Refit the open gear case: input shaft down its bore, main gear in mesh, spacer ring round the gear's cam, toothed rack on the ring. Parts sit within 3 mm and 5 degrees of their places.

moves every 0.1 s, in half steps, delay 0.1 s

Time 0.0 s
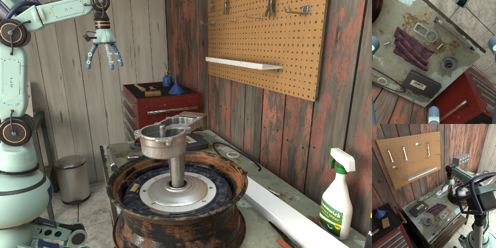C517 R418529555500600499453501589142t500418647i571541647m429541647e340494526

hold
R500496500
R500486500e500488500
R500474500e498472499
R500462500e498460499
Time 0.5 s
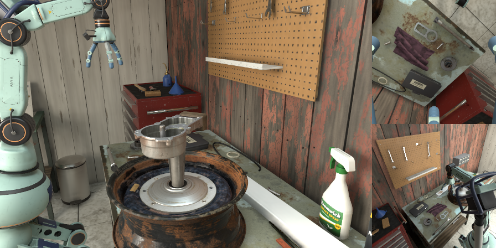C517 R418525554500600499453501589142t500418647i571541647m429541647e340491526

R500452500e502458501
R502446501e504460502
R502450501e504460502
R500456500e500460500
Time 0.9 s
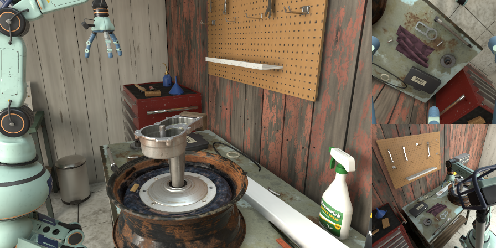C517 R418514555500600499454501589142t500418647i571541647m429541647e341482526

R500458500e498458499
R500458500e498456499
R500454500e498454499
R502456501501500498500e498454499
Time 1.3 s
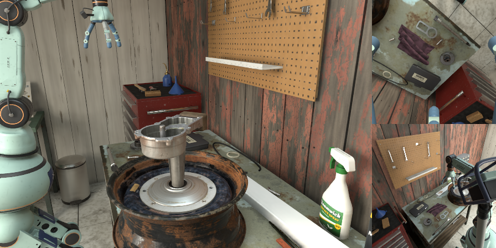C517 R418505555500600499454501589142t500418647i571541647m429541647e341472526

R502456501e498454499
R500458500e498454499
R500460500e496452498
R500464500e496452498
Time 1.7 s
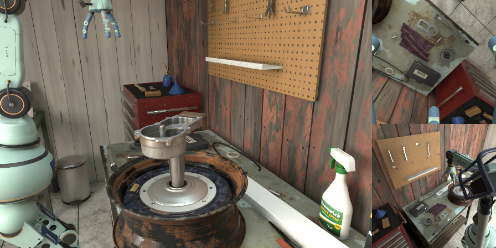C517 R418495555501600500454501589142t500418647i571541647m429541647e340462526

R500468500e496454498
R500480500499500502500e496458498
R500492500e498476499
R500500500
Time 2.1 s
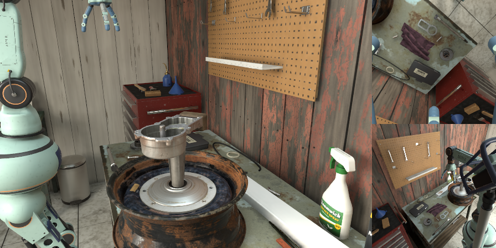C517 R419491555500600499454501589142t500418647i571541647m429541647e339454526

hold
hold
hold
hold
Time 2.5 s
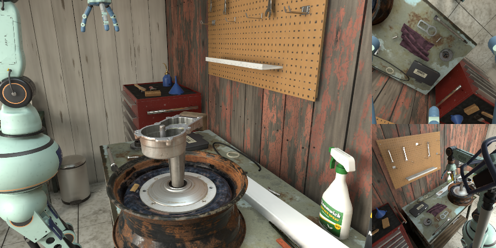C517 R417491554500600500453501589142t500418647i571541647m429541647e339454526

B500498500
B500495500
B500491501
B501486501
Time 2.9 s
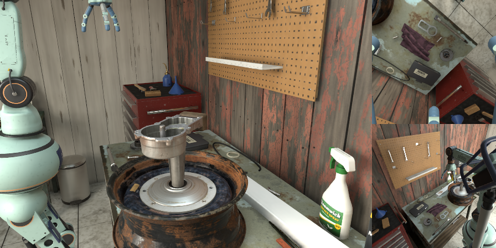C517 R418491553500600499453501588142t500418647i571541647m429541647e340454524

B501481501
B500477501
B500473501
B501470501
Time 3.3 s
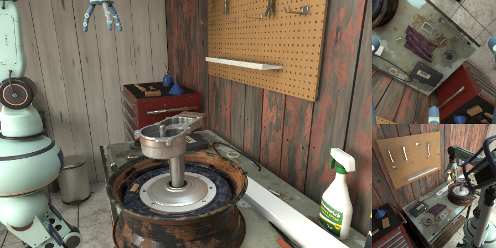C517 R423491545500600499453501588142t500418647i571541647m429541647e345454515

B501468502
B501466502
B501465502
B500464501
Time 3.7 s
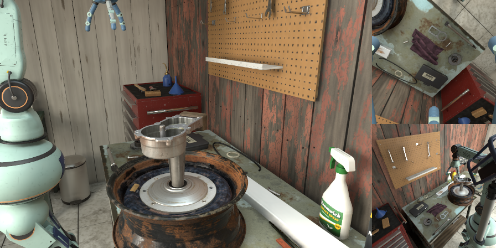C517 R431491532500600499453501588142t500418647i571541647m429541647e352454503

B500463502
B501462502
B501463502
B501465501
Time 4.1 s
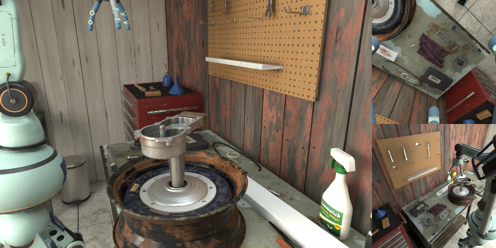C517 R438491518500600499452501588142t500418647i571541647m429541647e360454488

B501467501
B501469502
B500473502
B500476501
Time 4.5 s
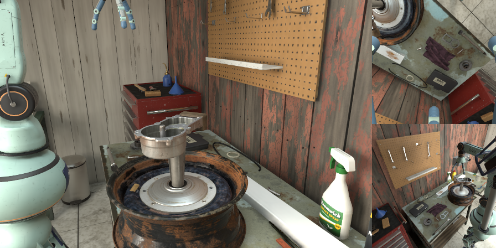C517 R445491507500600500452500588142t500418647i571541647m429541647e367454477

B500479501
B501484501
B501488501
B500493500
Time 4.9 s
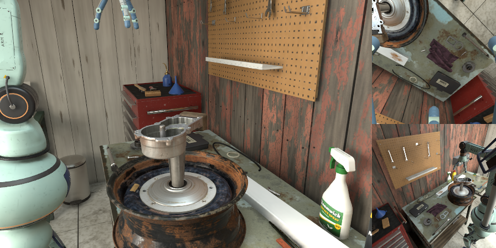C517 R449491500500600500452500587142t500418647i571541647m429541647e371454470

hold
hold
hold
hold
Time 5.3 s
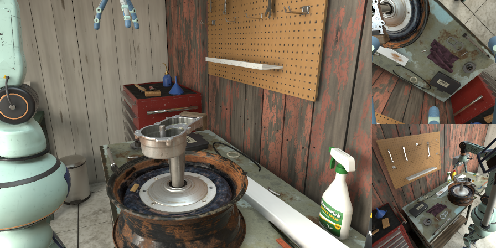C517 R449491500500600499452501587142t500418647i571541647m429541647e371454470

hold
hold
hold
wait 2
R500520509504516502500t500505500i495497500m505497500
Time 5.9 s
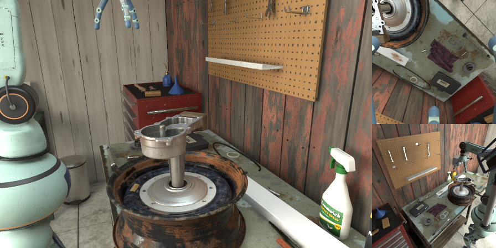C517 R449491500500600500452501587142t500418647i571541647m429541647e371454470

R498544519507534503500t500512500i490494500m510494500
R497560525510546507500i490494500m510494500
R498570530514554508500t500510499i491495499m509495499
R497576531513560510500t500506500i491495500m509495500
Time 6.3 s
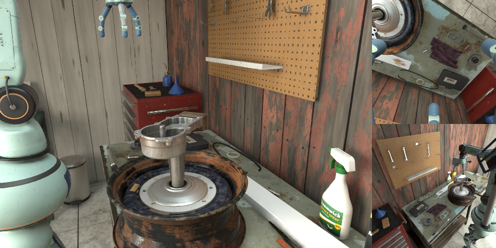C517 R448501505498600506477494597125t500429647i561535647m439535647e370454469

R495576531512560512500t500506500i490495500m510495500
R495574531511558514500t500505500i490494500m510494500
R495576531511560514500t500506500i490494500m510494500
R493576530510558516500t500507500i490494500m510494500
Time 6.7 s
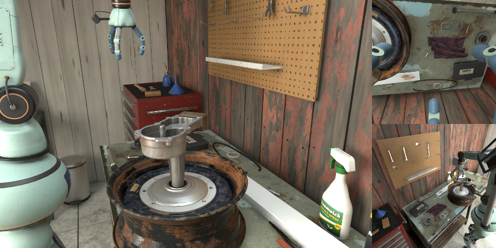C517 R447518512493598516523486596103t500437647i550529647m450529647e370454469

R492576527510558518500t500508500i490494500m510494500
R492576527509558519500t500509500i490494500m510494500
R490576526508558521500t500509500i490494500m510494500
R488576526509556524500t500509500i491495500m509495500
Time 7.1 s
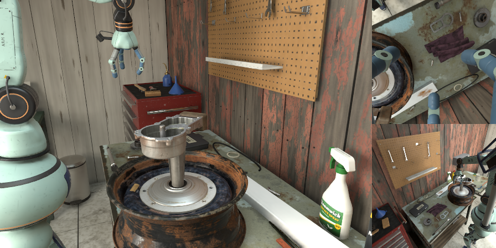C517 R445535518489596527564486576079t500446647i539522647m462522647e373454470

R488576526509556524500t500509500i495498500m505497500
R487576523506556525500t500512500i496498500m504498500
R484576521506556527500t500508500i499499500m501499500
R482576520505554528500t500508498i488493496m512493496
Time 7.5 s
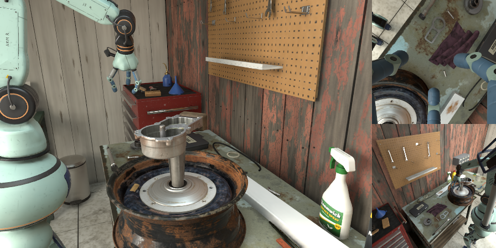C517 R442552524485592537591498541061t500459647i532519647m468518647e379455473

R480578520507554529500t500504500i499499500m501500500
R479578517506552531500t500510498i489493497m511494497
R477576516503550532500t500501501i505503502m495503502
R476576515502550534500
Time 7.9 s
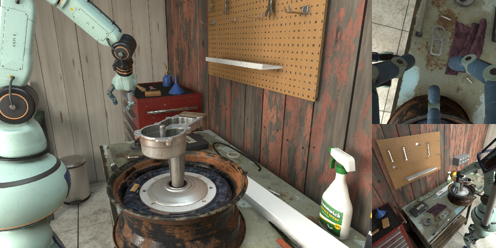C517 R438569529481586547598520502044t500467646i525514645m475514645e389457476

R473576512504550535500
R471576511503550537500i503502500
R469576510502548538500
R467578509500546539500
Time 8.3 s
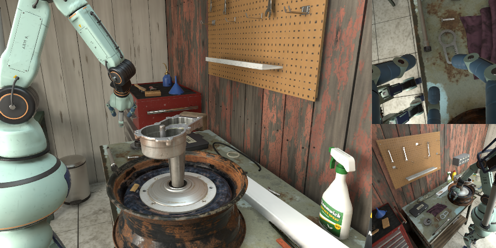C517 R431586532478580556583546468054t500465647i530517647m470518647e403463481

R467582509500546539500
R467590514500544539500
R468598518501540538500
R470602522500534533500
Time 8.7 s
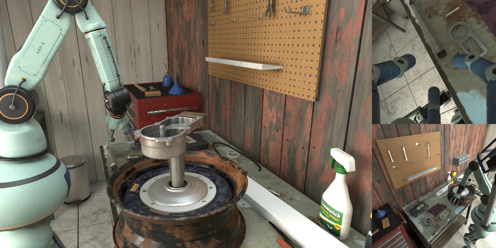C517 R423604535475573564550566444055t500465647i530518646m470518647e423476489

R474602523501526527500
R479602528500518520500
R482598529500510511500
R487582525500506504500
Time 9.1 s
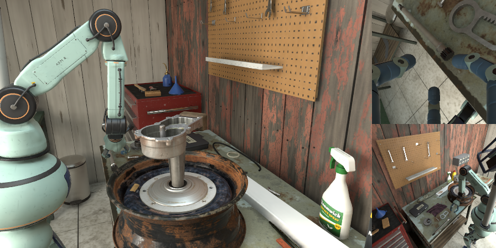C517 R418627540473568568526574437055t500465647i530518646m470518647e439500501

R492562518
R497532512
R500510504
hold
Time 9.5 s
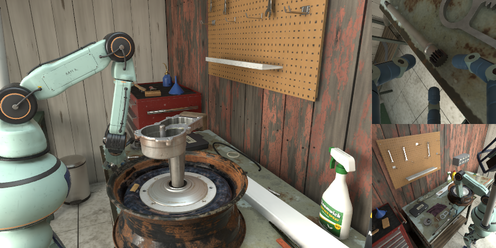C517 R416638544473567569524574437055t500465647i530518646m470518647e442509505

hold
R494520519500492500500
R488540536500486500500
R486544540498490499500
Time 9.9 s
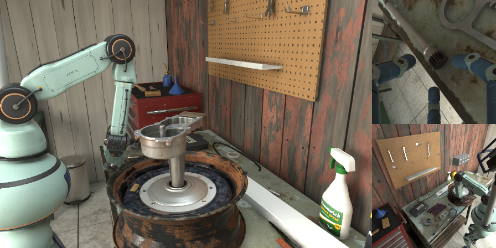C517 R415642548470567567528574439055t500465647i530518646m470518647e442513510

R487534534498496499500
R492518518
R498506505
hold
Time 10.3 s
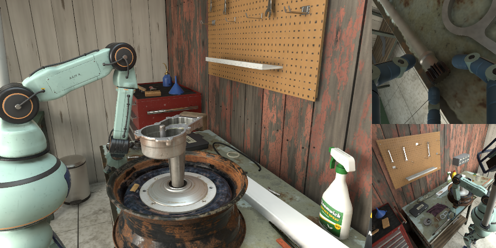C517 R413647552468568566529573438055t500465647i530518646m470518647e441517515

hold
R497506503502502501500
R495512506503506499500
R494514508503508499500
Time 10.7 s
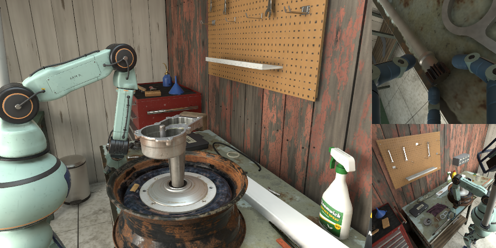C517 R412649553471567568527574439054t500465647i530518646m470517647e441519516

R494512508500508500500
R496508505500504500500m499502500
hold
Ri501503501m498505501
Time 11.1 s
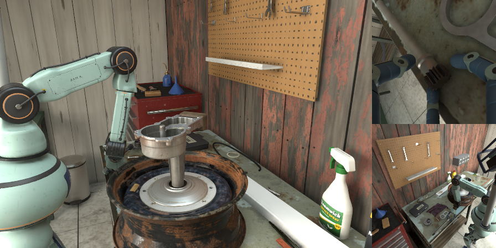C517 R412650554472567569526574438052t500465647i530515646m471514646e441521517

Ri501504501
Rt500506500i496500501m504501501
Rt500512500i490497501m510497501
R499502502t500512500
Rt500512500i489496500m511496500
Rt500501499i498500499m502500499
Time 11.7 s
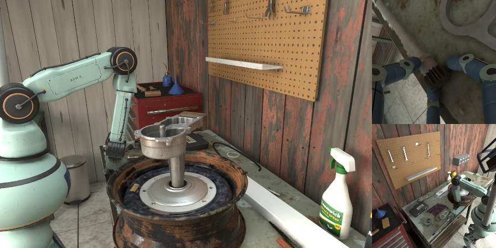C517 R411650554472567569526574438034t500476647i522513647m478512647e440521518

Rt500502498i496498497m506498497
Rt500504497i492496496m510495495
Rt500504498i494496497m508496496
Rt500502499i495497498m507497497
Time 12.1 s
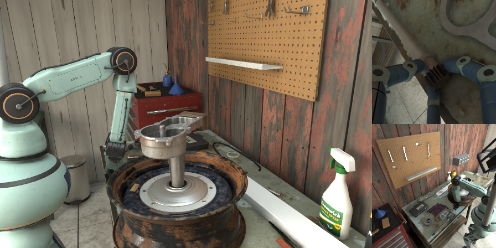C517 R411650554472567569526574438030t500479645i521512646m479511646e441521518

Rt500503499i493496497m508497497
Rt500504499i492496497m509496496
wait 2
R499478502
R498454504
R496438505t500503498i489494495m511494495
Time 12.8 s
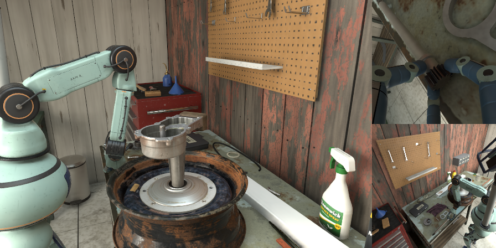C517 R411645554472567569526574438028t500481644i521512646m480511646e439516517

R494428508t500503498i488493494m513494494
R493416515t500504498i486493493m514493493
R488408521
R485406528i486494494m514494494
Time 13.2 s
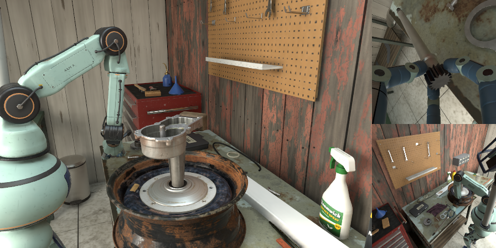C517 R410628558473567569526574438027t500481644i520511645m480511646e429498515

R484406535
R482410540
R479414546
R478418554496500500500
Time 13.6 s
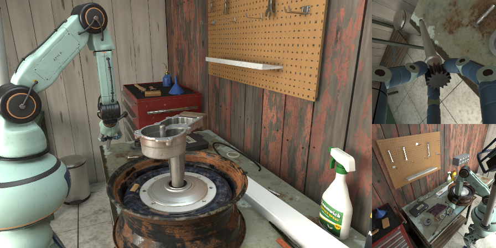C517 R406609566473568568526574438027t500482644i520511645m480511646e413480511

R476424557490500498500t500503499
R478436554486498496500i486495493
R480448548483498494500
R485460544484500493500
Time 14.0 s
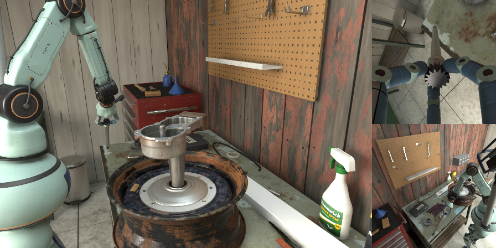C517 R401595578475575561529566430027t500482644i520511645m480511646e397469507

R489468539485500493500i486495494
R490472533486500496500
R490476531488502497500m515495493
R491478529489502495500i486496494
